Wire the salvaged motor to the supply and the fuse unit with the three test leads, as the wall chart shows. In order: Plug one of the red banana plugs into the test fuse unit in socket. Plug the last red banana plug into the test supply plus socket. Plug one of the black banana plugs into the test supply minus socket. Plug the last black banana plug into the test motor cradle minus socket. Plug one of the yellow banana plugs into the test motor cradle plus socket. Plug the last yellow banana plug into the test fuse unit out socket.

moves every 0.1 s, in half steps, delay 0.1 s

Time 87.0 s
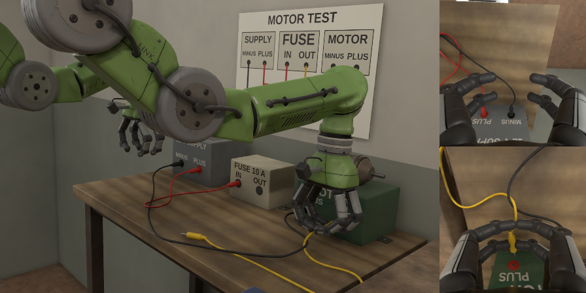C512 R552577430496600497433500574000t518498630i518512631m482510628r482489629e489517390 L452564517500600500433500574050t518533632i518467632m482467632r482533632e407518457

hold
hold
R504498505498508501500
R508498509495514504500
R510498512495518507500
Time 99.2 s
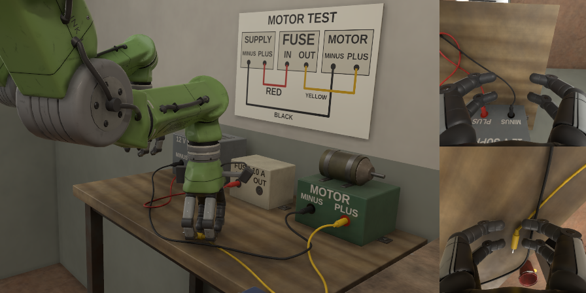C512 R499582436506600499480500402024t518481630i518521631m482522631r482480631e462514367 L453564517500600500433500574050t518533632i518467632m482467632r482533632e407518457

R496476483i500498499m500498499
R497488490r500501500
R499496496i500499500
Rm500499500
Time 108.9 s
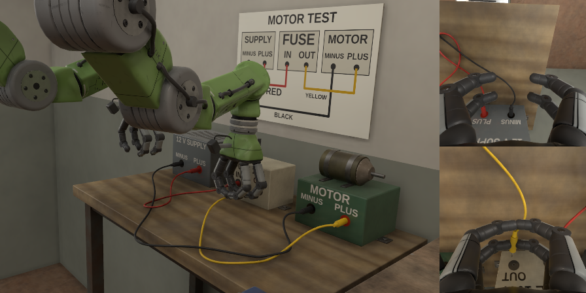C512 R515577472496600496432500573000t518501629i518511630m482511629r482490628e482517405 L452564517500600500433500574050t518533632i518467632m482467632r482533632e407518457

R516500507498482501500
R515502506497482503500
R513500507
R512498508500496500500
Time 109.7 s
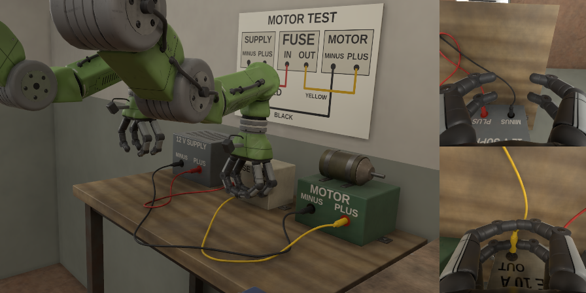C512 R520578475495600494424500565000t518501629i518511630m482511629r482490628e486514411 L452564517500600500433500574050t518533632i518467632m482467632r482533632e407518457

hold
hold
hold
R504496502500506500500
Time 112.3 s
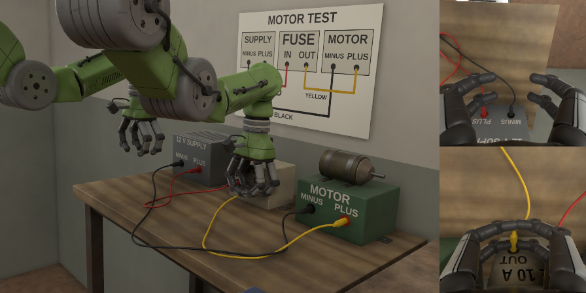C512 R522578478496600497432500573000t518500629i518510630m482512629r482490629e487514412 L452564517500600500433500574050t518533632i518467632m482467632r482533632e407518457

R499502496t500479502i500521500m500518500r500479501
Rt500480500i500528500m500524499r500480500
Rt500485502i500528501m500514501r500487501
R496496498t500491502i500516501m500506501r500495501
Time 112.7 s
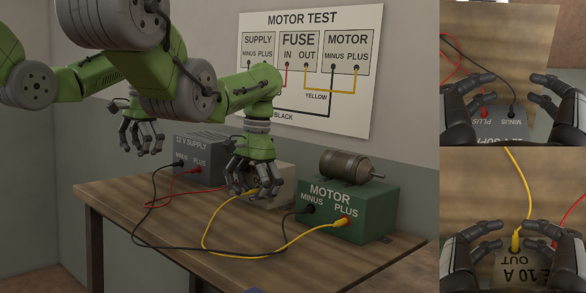C512 R522578478496600497432500573042t518473631i518531630m482532631r482470631e487514412 L453564517500600500433500574050t518533632i518467632m482467632r482533632e407518457

R492490493t500497500i500500501m500499501
R487482487i500493501
R478470479i500492501
R468460470
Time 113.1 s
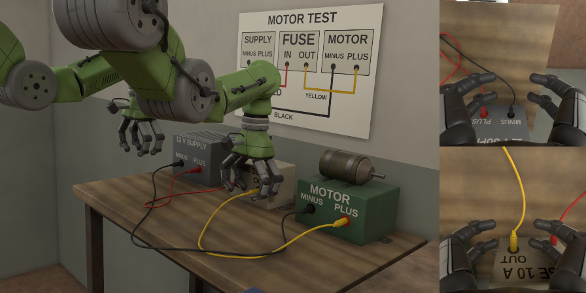C512 R521576477496600497432500573054t518467632i518538631m482534632r482467632e486514411 L452564517500600500433500574050t518533632i518467632m482467632r482533632e407518457

R449454456500502497500
R436454443502502496500
R433466439502502496500
R435478442502502496500
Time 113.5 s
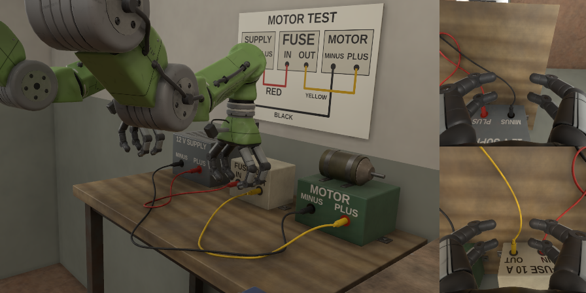C512 R511567469499600499433500574050t518467632i518533632m482533632r482467632e479516401 L453564517500600500433500574050t518533632i518467632m482467632r482533632e407518457

R445490452
R461496465
R478498479
R490500490
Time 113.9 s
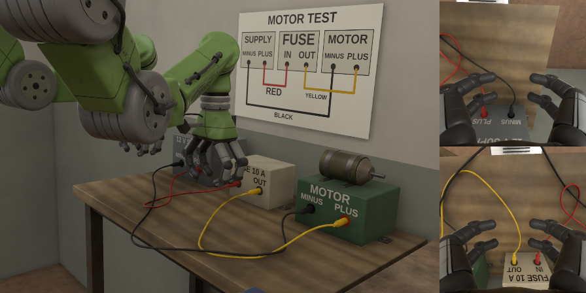C512 R500564459501600500433500575050t518467632i518533632m482533632r482467632e472518389 L452564517500600500433500574050t518533632i518467632m482467632r482533632e407518457

hold
hold
R497498497
hold
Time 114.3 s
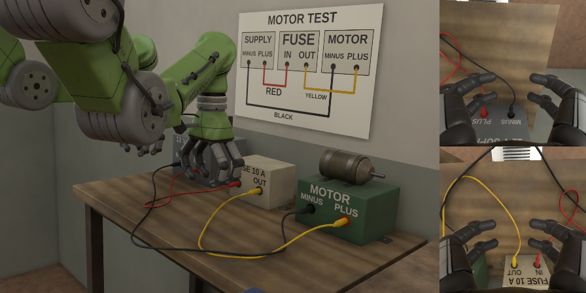C512 R499564458500600499433501575050t518467632i518533632m482533632r482467632e471518388 L453564517500600500433500574050t518533632i518467632m482467632r482533632e407518457

hold
hold
hold
hold
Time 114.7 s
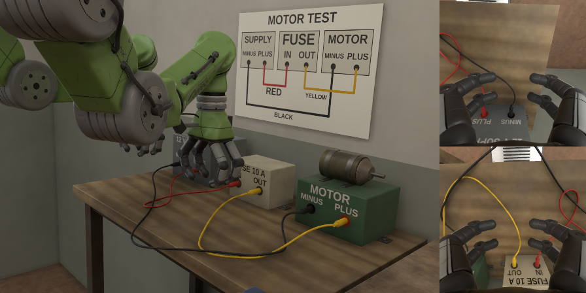C512 R499564458500600499433501575050t518467632i518533632m482533632r482467632e471518388 L452564517500600500433500574050t518533632i518467632m482467632r482533632e407518457

hold
hold
hold
hold
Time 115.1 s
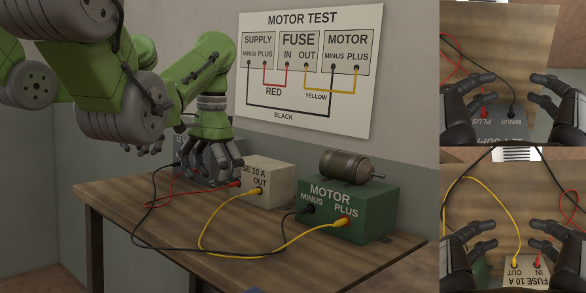C512 R499564458500600499433501575050t518467632i518533632m482533632r482467632e471518388 L452564517500600500433500574050t518533632i518467632m482467632r482533632e407518457

done
